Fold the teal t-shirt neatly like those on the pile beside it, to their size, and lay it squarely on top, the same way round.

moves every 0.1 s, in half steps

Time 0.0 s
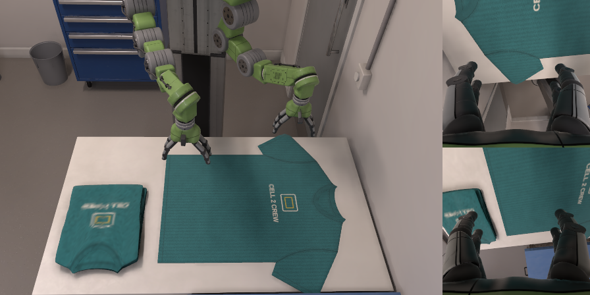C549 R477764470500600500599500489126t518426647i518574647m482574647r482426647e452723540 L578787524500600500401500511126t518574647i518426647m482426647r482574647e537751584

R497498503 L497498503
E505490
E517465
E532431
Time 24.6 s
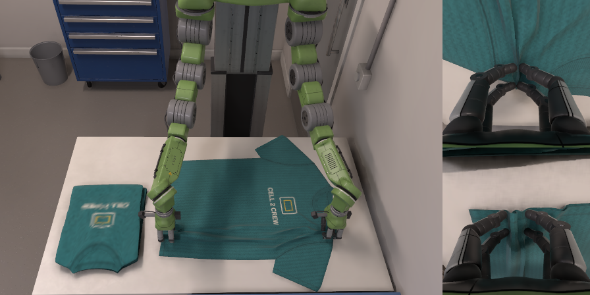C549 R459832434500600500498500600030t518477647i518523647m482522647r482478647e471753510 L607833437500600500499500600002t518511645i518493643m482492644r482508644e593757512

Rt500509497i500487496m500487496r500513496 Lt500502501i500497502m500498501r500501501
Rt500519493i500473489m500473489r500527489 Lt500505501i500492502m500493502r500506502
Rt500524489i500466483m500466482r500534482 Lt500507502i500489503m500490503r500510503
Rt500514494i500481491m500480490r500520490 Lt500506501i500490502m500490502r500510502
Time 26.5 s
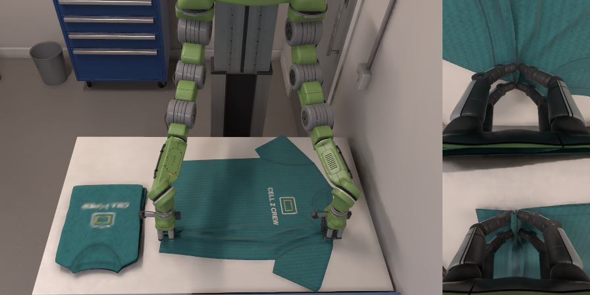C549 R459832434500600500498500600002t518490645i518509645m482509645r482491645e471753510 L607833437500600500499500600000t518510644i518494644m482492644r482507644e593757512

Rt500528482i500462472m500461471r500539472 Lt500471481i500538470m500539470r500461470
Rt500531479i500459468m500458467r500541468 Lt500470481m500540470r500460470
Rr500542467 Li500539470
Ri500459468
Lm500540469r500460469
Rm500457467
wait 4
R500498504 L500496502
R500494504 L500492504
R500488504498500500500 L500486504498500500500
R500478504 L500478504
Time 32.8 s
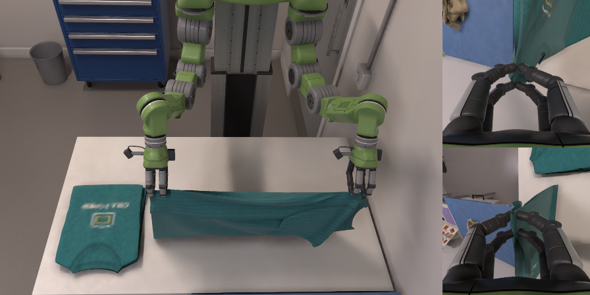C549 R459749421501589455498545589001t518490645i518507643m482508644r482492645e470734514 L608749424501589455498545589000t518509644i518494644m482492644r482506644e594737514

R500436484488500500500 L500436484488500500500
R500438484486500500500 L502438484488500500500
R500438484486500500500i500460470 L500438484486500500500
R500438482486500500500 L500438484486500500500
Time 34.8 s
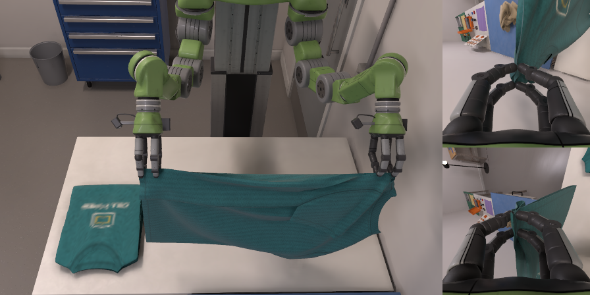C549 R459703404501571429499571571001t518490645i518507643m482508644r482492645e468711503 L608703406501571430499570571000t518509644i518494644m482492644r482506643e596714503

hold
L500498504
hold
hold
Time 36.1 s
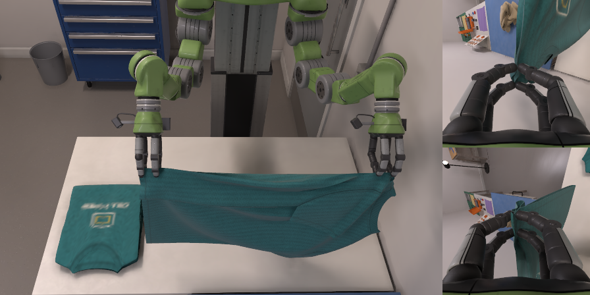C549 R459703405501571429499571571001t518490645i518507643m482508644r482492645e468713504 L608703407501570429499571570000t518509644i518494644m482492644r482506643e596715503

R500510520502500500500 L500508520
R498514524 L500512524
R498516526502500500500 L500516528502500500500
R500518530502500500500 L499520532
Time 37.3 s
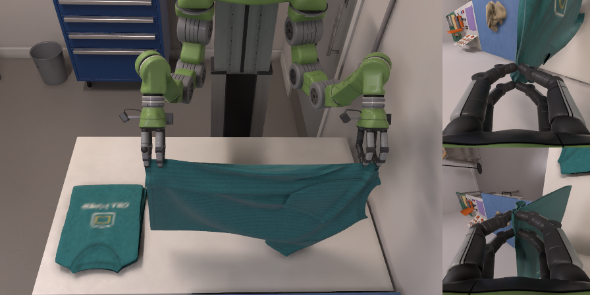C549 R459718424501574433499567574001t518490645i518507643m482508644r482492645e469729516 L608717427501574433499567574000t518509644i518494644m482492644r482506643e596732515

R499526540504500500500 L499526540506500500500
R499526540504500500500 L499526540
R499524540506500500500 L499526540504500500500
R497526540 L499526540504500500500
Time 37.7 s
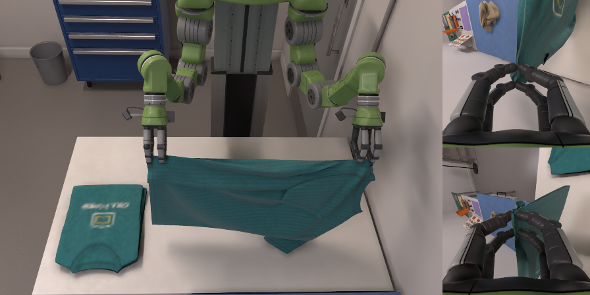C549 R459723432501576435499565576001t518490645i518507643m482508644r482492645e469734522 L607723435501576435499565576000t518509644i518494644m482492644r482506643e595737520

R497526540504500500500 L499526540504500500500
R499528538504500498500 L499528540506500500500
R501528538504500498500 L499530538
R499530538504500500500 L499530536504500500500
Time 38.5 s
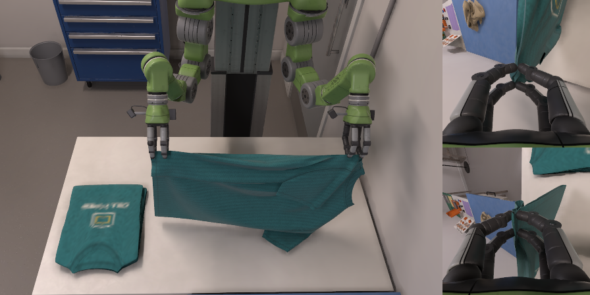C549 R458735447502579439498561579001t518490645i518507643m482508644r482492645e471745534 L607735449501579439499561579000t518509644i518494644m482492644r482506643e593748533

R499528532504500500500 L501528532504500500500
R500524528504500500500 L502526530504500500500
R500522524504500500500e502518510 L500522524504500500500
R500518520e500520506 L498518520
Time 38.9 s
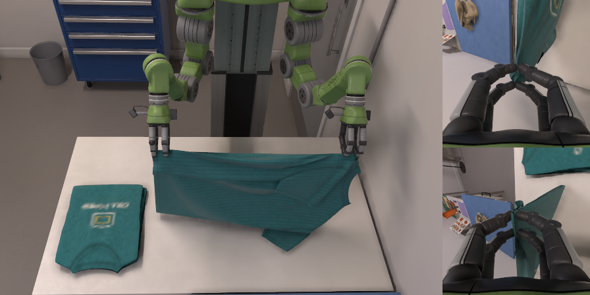C549 R458742453501581441498559581001t518490645i518507643m482508644r482492645e471749539 L607742456501581441499559581000t518509644i518494644m482492644r482506643e592752538

R500516516502500500500 L498514516
R500510514502500500500 L500510514502500500500
R500506512 L502506512
R500504508 L502504508
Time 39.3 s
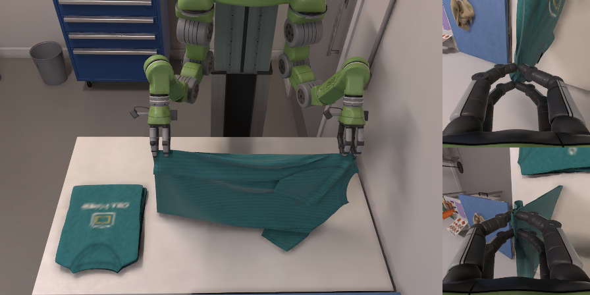C549 R458745456501582442498558582001t518490645i518507643m482508644r482492645e472752541 L607744458501582442499558582000t518509644i518494644m482492644r482506643e592754540

hold
hold
R498498502
hold
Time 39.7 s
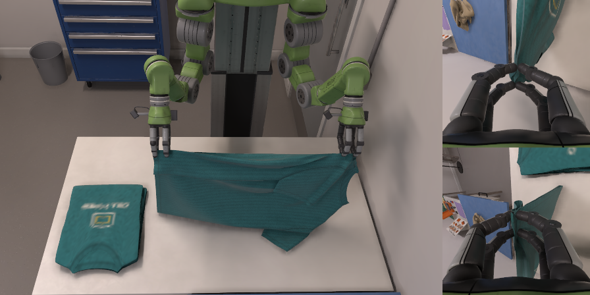C549 R458745456501582442499558582001t518490645i518507643m482508644r482492645e472752541 L607745459501582442499558582000t518509644i518494644m482492644r482506643e592754540

R500498504 L500498504
hold
hold
hold
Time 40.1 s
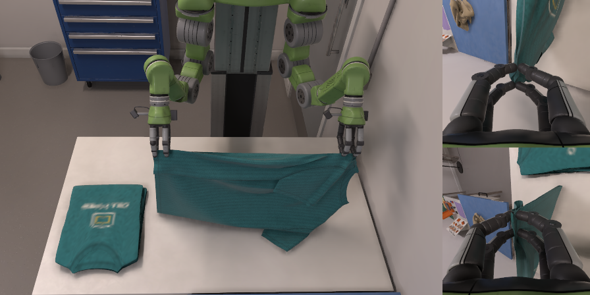C549 R458745456501582442499558582001t518490645i518507643m482508644r482492645e472752541 L607745459501582442499558582000t518509644i518494644m482492644r482506643e592754540

hold
hold
hold
hold
hold
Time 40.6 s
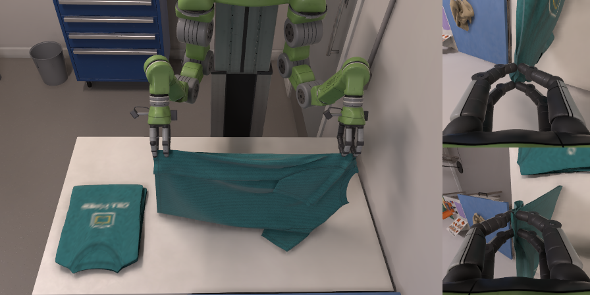C549 R458745456501582442499558582001t518490645i518507643m482508644r482492645e472752541 L607745459501582442499558582000t518509644i518494644m482492644r482506643e592754540

hold
hold
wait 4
R500498502 L500498502
R500498498 L500498500 B499500500
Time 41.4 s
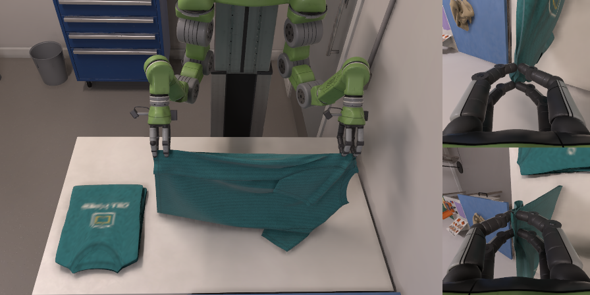C549 R458745456501582442499558582001t518490645i518507643m482508644r482492645e472752541 L607745459501582442499558582000t518509644i518494644m482492644r482506643e592754540

R500498496 L500498496 B497500500
R500498494 L500498494 B495500500
R500498494500500500500 L500498492 B494500500
R500496490 L500496490 B493500500
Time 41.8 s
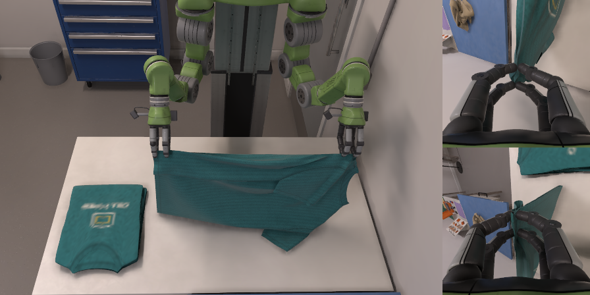C549 R458745456501582443499557582001t518490645i518507643m482508644r482492645e472751541 L607745458501582442499558582000t518509644i518494644m482492644r482506643e592754541

R500498486 L500498486 B492500500
R500498482 L500498484 B490500500
R500498482 L500500482 B489500500
R500498480 L500498480 B488500500
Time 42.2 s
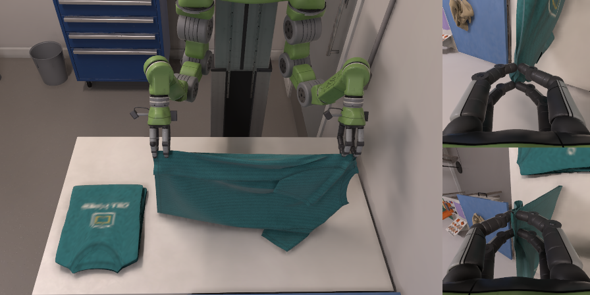C549 R458745456501582443499557582001t518490645i518507643m482508644r482492645e471750542 L607745458501582443499557582000t518509644i518494644m482492644r482506643e593753541

R500498480 L500498478 B488500500
R500498476 L500496476 B487500501
R500498474 L500498474 B485500501
R500498472 L500498472 B484500500
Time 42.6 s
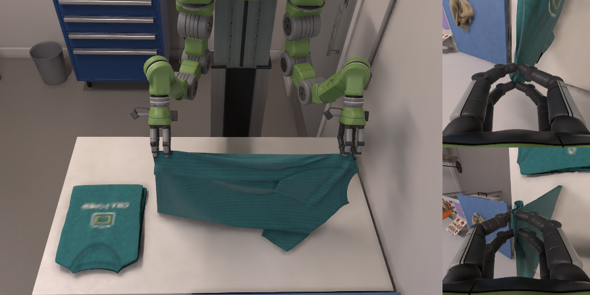C549 R459745456501582443498557582001t518490645i518507643m482508644r482492645e471749543 L608745458501582443499557582000t518509644i518494644m482492644r482506643e593752543

R501498472 L501498472 B484500500
R500496472 L500496472 B484500500
R501498470 L501498470 B483500500
R501498468 L501498468 B483500500
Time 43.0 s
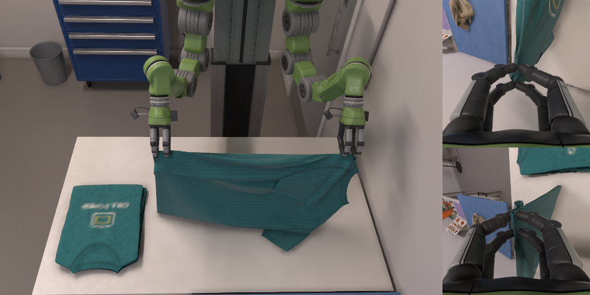C549 R458745456501582443498557582001t518490645i518507643m482508644r482492645e470748545 L607745458501582443499557582000t518509644i518494643m482492644r482506643e594751544

R501498468 L501496470 B483500500
R501496470 L501498470 B483500500
R501498470 L501498468 B483500500
R501498470 L501498470 B483500500
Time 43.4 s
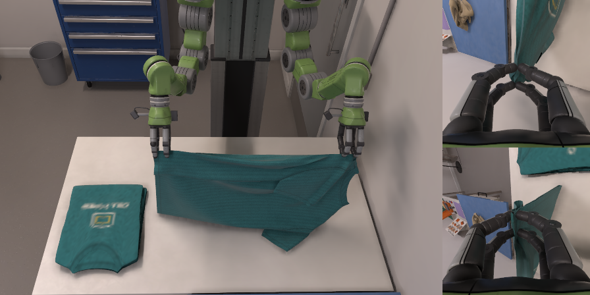C549 R459745456501582443498557582001t518490645i518507643m482508644r482492645e470745547 L607745458501582443499557582000t518509644i518494643m482492644r482506643e594749547

R501498468 L501498470 B483500500
R501496470 L501498470 B483500500
R500498472 L500496472 B483500501
R500498472 L500496472 B484500501
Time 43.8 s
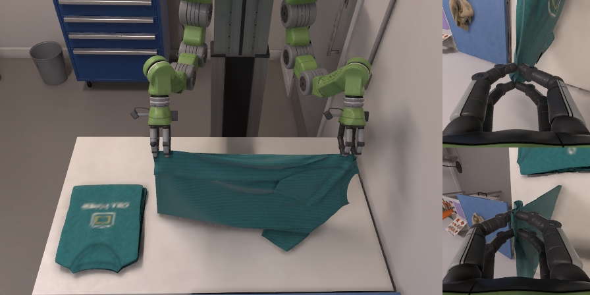C549 R459745456501582443498557582001t518490645i518507643m482508644r482492645e469743550 L607745458501582443499557582000t518509644i518494643m482492644r482506643e594746549

R500498474 L502498474 B485500500
R500496476 L503498474 B486500500
R500498476 L500498476 B487499500
R500498478 L500496480 B488499500
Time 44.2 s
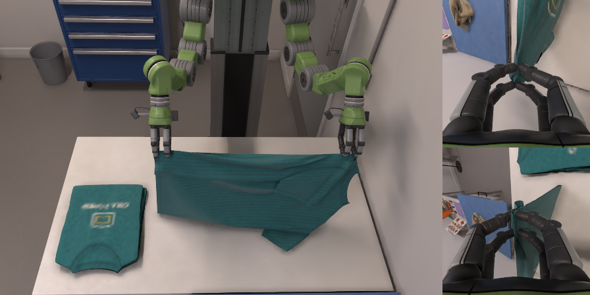C549 R459745455501582443498557582001t518490645i518507643m482508644r482492645e469740552 L608745458501582443499557582000t518509644i518494643m482492644r482506643e594744552

R498498480 L500498482 B488500500
R498498484 L498498482 B489500500
R502496486 L500498486 B491500500
R502496488 L502498488 B492500500
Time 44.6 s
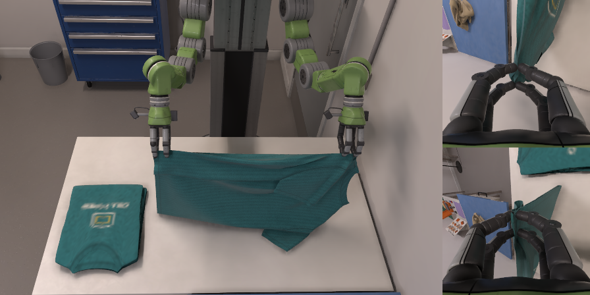C549 R459745456501582443498557582001t518490645i518507643m482508644r482492645e469738554 L607745459501582443499558582000t518509644i518494643m482492644r482506643e594742554

R500500490 L500498488 B493500500
R500498492 L500498492 B495500500
R500498496 L500498496 B496500500
R500500498 L500498498
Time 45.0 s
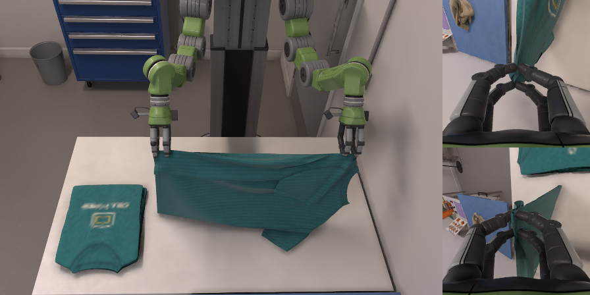C549 R459745456501582443498557582001t518490645i518507643m482508644r482492645e469737555 L608745459501582442499558582000t518509644i518494643m482492644r482506643e594741555

R500498500
hold
hold
hold
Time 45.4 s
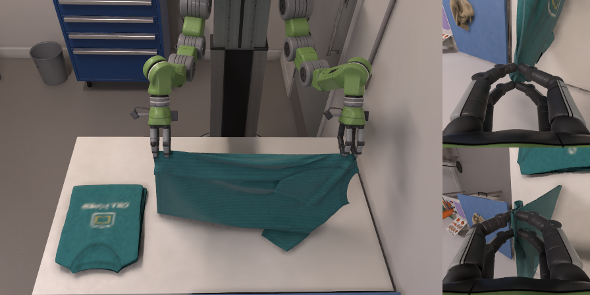C549 R459745455501582443498557582001t518490645i518507643m482508644r482492645e469737555 L608745458501582442499558582000t518509644i518494643m482492644r482506643e594741555

hold
hold
R500498504
hold
R500500504 L500500504
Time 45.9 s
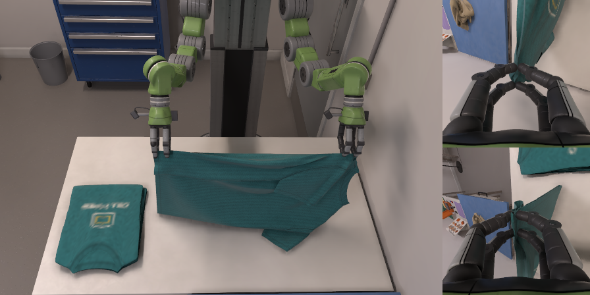C549 R459745456501582443498558582001t518490645i518507643m482508644r482492645e469737555 L608745459501582442499558582000t518509644i518494643m482492644r482506643e594741555

R500500506 L500500506
R500502510 L500502510
R500504516 L500502516
R500506522 L502506522
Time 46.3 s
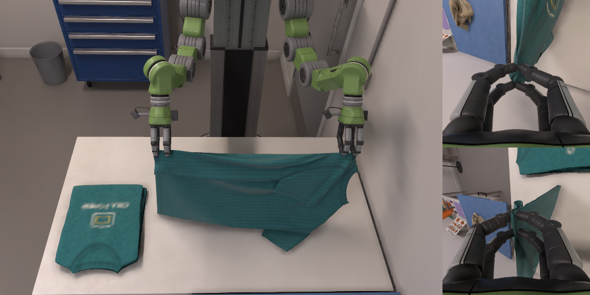C549 R459746457501582442498558582001t518490645i518507643m482508644r482492645e469739556 L607746460501582442499558582000t518509644i518494643m482492644r482506643e594742556

R500506526 L501508526502500500500
R499512530502500500500 L499512530
R499516534 L501514534
R499518538502500500500 L501520538
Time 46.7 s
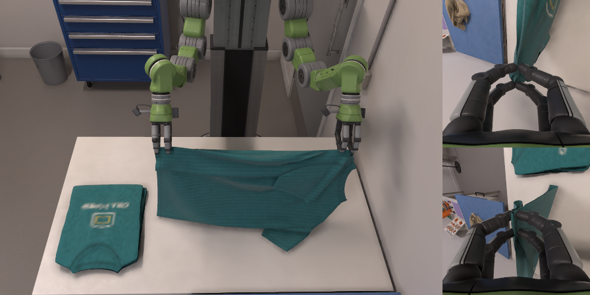C549 R459749464501582443498557582001t518490645i518507643m482508644r482492645e469743560 L608749467501582443499557582000t518509644i518494643m482492644r482506643e594746560

R499520542502500500500 L501522542502500500500
R499526546 L499524546504500500500
R499530548504500500500 L501528546
R499534548 L499534546504500500500
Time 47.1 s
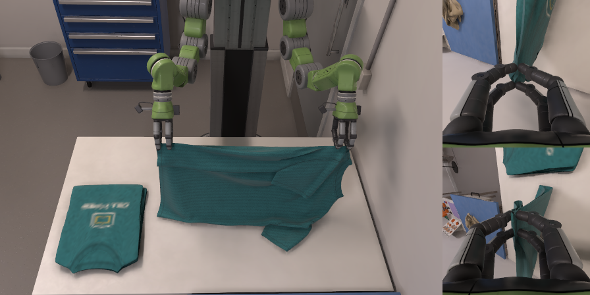C549 R458755473501583444498556583001t518490645i518507643m482508644r482492645e470749567 L608755476501583444499556583000t518509644i518494643m482492644r482506643e593753566

R499536546504500500500 L499536546
R499538546 L499538546504500500500
R499538546504500500500 L501540546
R499540544504500500500 L499542546504498500500
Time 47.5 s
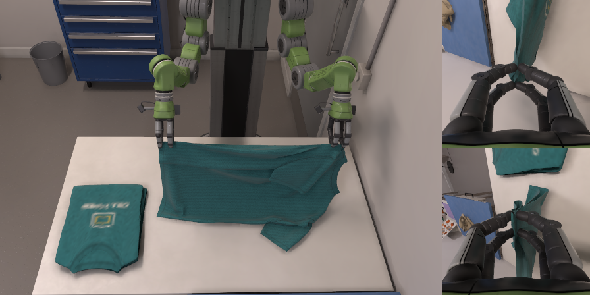C549 R458763482501584446498554584001t518490645i518507644m482508644r482492645e471757575 L608764485501584446499554584000t518509644i518494643m482492644r482506643e592760575

R499542544504500500500 L499542544
R499544544504500500500 L499542542504500500500
R499544542504500500500 L499544542
R499544542 L499544542504500500500
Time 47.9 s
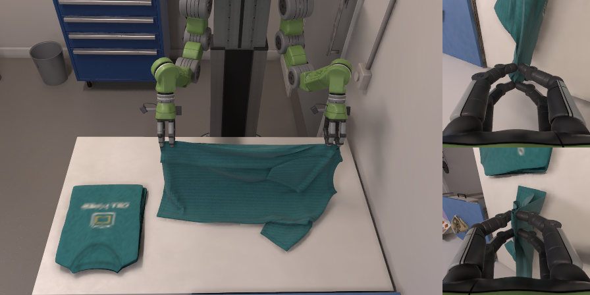C549 R458773491501585448498552585001t518490645i518507644m482508644r482492645e472763584 L607773494502585447498553585000t518509644i518494643m482492644r482506643e590768583

R499544542504500500500 L499544542504500500500
R499544542 L497544542504500500500
R499544542504500500500 L499544542504500500500
R499544544 L499544542
